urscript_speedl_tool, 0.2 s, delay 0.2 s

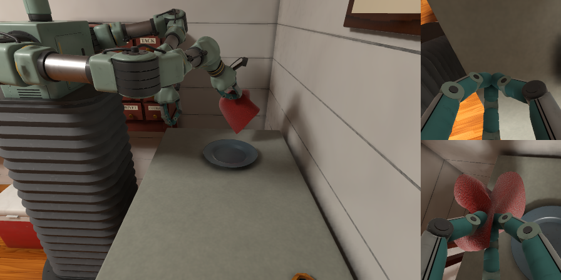R 99 277 892, 49 71 50, -16 64 -75, 0, tips 0 -13 147, 5 2 147, -5 4 147. L -157 390 894, 8 100 4, 99 -8 13, 0, tips 0 9 147, 6 -3 148, -6 -3 148. Camera 500, 0 47 88, 100 -1 0

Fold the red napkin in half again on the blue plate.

speedl(in_tool([0.000, 0.000, 0.000, 0.00, 0.00, 0.00]), a=5) # right
rq_move(188) # right
set_thumb([0.000, 0.000, 0.000]) # right
set_index([0.000, 0.000, 0.000]) # right
set_middle([0.000, 0.000, 0.000]) # right
speedl(in_tool([0.000, 0.000, 0.000, 0.00, 0.00, 0.00]), a=5) # left
rq_move(255) # left
set_thumb([0.000, 0.000, 0.000]) # left
set_index([0.000, 0.000, 0.000]) # left
set_middle([0.000, 0.000, 0.000]) # left
